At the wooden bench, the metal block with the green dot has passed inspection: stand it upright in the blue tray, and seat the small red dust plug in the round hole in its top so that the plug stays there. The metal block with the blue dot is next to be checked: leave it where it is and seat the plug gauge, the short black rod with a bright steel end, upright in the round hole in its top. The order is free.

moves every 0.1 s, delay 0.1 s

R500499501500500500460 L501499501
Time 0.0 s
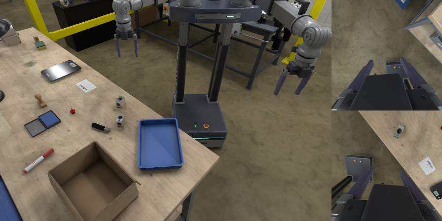C544 R444634493500600500400500497080e460571513 L622634415500600500400500497080e622571440

R493499495500503500460
R482499487499507501460
R469499478498511502500 L500499500
R461499472498514503500
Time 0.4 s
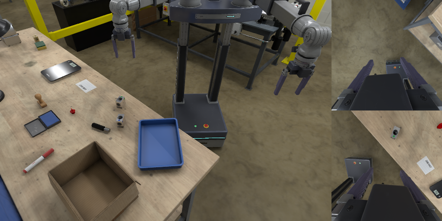C544 R439634490499600499400499503075e457571511 L622634415500600500400500497080e622571440

R456499469497516503462
R455498468497517503500
R455498468497517502500
R455498467497517502500
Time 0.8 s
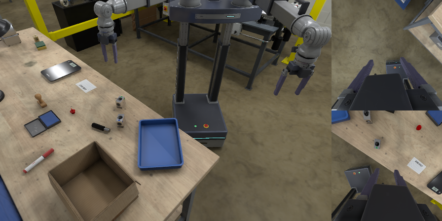C544 R422634478495600497403496525039e443571500 L622634415500600500400500497080e622571440

R454498468496517502500
R454498468496517502500
R454498468496517502500
R455497468496516502500
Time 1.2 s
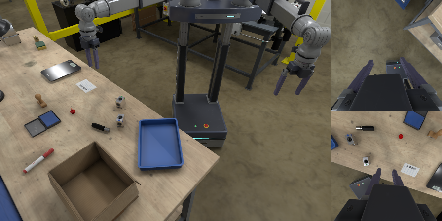C544 R403634465492599494412496548032e427571489 L622634415500600500400500497080e622571440

R455497468496516502500
R455497468496516502500
R456497469495516502500
R458497470495516502500
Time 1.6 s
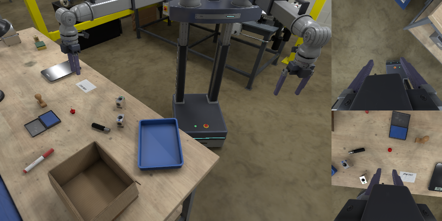C544 R384634452488599491425497566032e412571477 L622634415500600500400500497080e622571440

R465497475496513501500
R473497480497510501500
R483497488498506501500
hold
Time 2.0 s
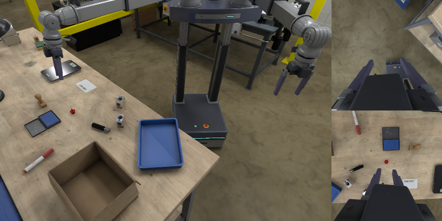C544 R371633442485598488438500578032e399571468 L622634415500600500400500497080e622571440

hold
hold
hold
hold
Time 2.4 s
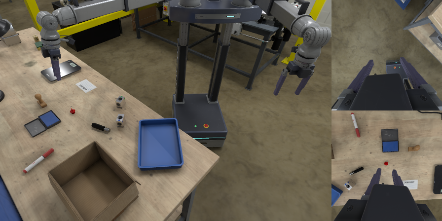C544 R370633442484598488438500579032e398571467 L622634415500600500400500497080e622571440

hold
R501500500 L501501501
R501504500e499506500 L501505501e500506500
R501511501e500513500 L501512501e500513500
R501518501e500519500 L501519501e500519500
R501524501e499523500 L501525501e500523500
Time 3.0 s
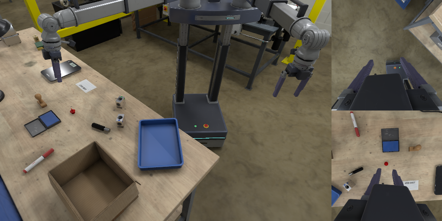C544 R370636442484598488438500579032e398574467 L622637415500600500400500497080e622574440

R501528501e497524498 L501529500e500524500
R501529501e497524498 L501530500e500524500
R501528501e498524499 L501529501e500524500
R501529501e499524499 L501530501e500524501
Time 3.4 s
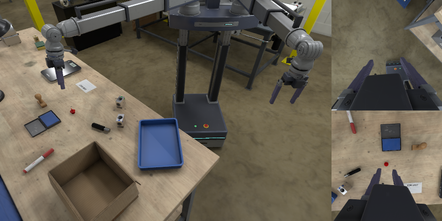C544 R370647442485598489438500579032e397583466 L622647415500600500400500497080e622583440

R501528501e499524500 L501529501e500524500
R500529500e499524500 L501530501e500524500
R500528500e499524500 L501529501e500524500
R501529501e499524500 L501530501e500524500
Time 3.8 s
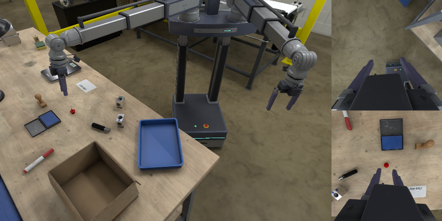C544 R370657442485598489438500579032e397593466 L622657415500600500400500497080e622593440

R501528501e500524500 L501529501e500524500
R501527501e500524500 L501529501e500524500
R501528501e500524500 L501529500e500524500
R501526501e501524501 L501527500e500524500
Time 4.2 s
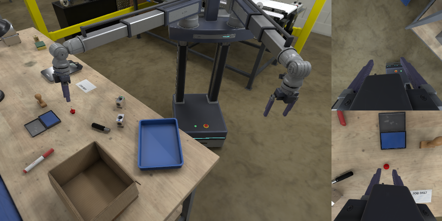C544 R370667442485598489438500579032e397603466 L622667415500600500400500497080e622603440

R501520500e502523501 L500522501e500523500
R501513500e501515501 L500514501e500515501
hold
hold
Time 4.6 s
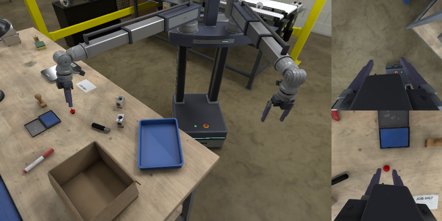C544 R370674441484598488438500579032e398612467 L622675415500600500400500497080e622612440

L501498501
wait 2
R501500501 L501500501
R501505501e500507501 L501506501e500507500
R501513501e500515501 L501514501e500515500
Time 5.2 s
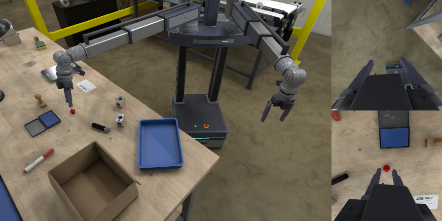C544 R370674442484598488438500579032e398612467 L622675415500600500400500497080e622612440

R501521501e499521500 L501522500e500521500
R500523501e499524500 L501524500e500524500
R500520501e500522500 L501521500e500522500
R501511500e500513500 L501512501e500513500
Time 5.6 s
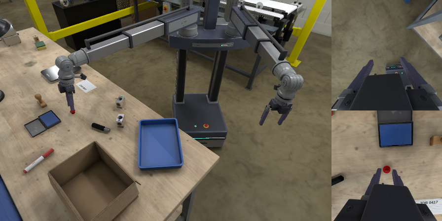C544 R370682442484598488438500579032e398620467 L622683415500600500400500497080e622620440

R501502500
hold
hold
hold
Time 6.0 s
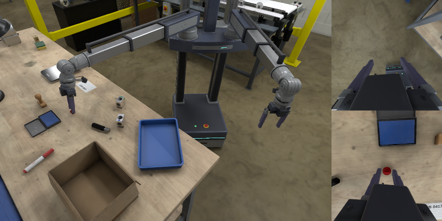C544 R370685442484598488438500579032e398623467 L622686415500600500400500497080e622623440

R501498501500501500468
hold
R501498501500500500500
hold
hold
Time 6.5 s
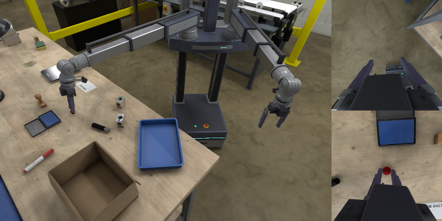C544 R370685442484598488439500579021e398623467 L622686415500600500400500497080e622623440

hold
hold
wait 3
R501495501 L501496501
R501488501e500490501 L501489501e500490500
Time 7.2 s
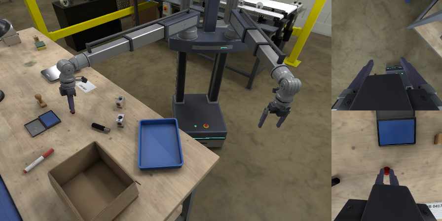C544 R370685442484598488438500579015e398623467 L622686415500600500400500497080e622623440

R501480501e500482501 L501481501e500482500
R501474500e500478501 L501475501e500478500
R501474500e500476500 L501475501e500476500
R501478500e500480500 L500479500e500480500
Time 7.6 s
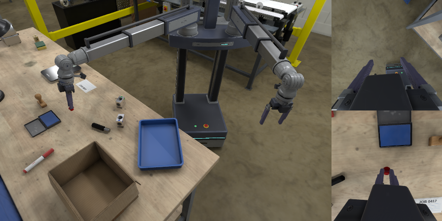C544 R370678442484598488438500579015e398617467 L622679415500600500400500497080e622617440

R501488501
L500496500
L501500501
hold
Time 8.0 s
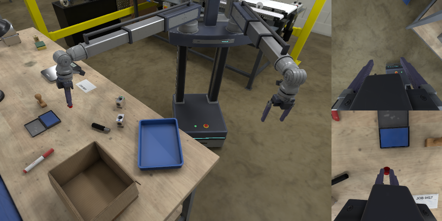C544 R370674442484598488438500579015e398612467 L622675415500600500400500497080e622612440

hold
hold
R514497504501496502500
R528496507502492505500
R544495510503489507500
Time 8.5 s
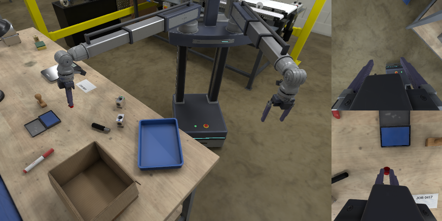C544 R373674442483598488436498577015e399612467 L622675415500600500400500497080e622612440

R550495512504487509500
R553495513504486509500
R554495514505485509500
R553494513506486508500
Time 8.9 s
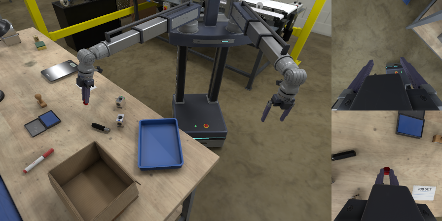C544 R392672447474596490424486564015e422612471 L622675415500600500400500497080e622612440

R554494512506486509500
R553494513506487508500
R552493513506487508500
R550493513507487508500
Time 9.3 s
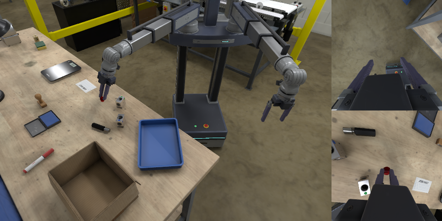C544 R414671451465593492416472547015e447612477 L622675415500600500400500497080e622612440

R548493512507488508500
R539494510506490506500
R528495507504493504500
R515497504502496502500
